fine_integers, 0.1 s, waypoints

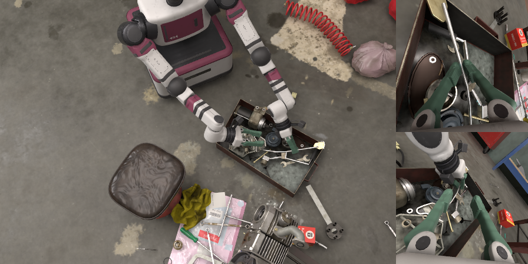R 601 128 146, 38 86 -35, 89 -25 38, 40. L 681 271 46, 77 11 -63, 61 -41 68, 6. Camera 1215 -266 2072, -36 8 -93, 38 92 -7
60073,12790,14568,-16228,-16118,-14828,3979,68091,27144,4607,20948,14290,10850,578

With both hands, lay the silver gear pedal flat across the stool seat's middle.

60066,12788,14658,-16287,-16133,-14746,3979,67971,27135,5005,20889,14561,10430,0
